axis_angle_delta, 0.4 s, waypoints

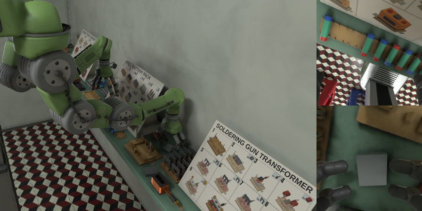R 589 -59 27, 0 0 -100, -35 94 0, 48, tips 18 -32 131, 18 32 130, -18 32 130, -18 -32 130. L 440 371 150, 0 0 -100, 39 -92 0, 126, tips 18 74 147, 18 -74 147, -18 -74 147, -18 74 147. Base. Camera -22 -911 787, 47 75 -47, 86 -51 6

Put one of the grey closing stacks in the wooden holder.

right position: -0.1 0.4 -1.8; rotation: -0.10 -0.51 0.85 0.1; gripper: 3.6; thumb: 0.0 0.8 0.0; index: 0.0 -0.8 0.0; middle: 0.0 -0.8 0.0; ring: 0.0 0.8 0.0
left position: 0.0 0.0 0.0
base: 0.0 0.0 0.0
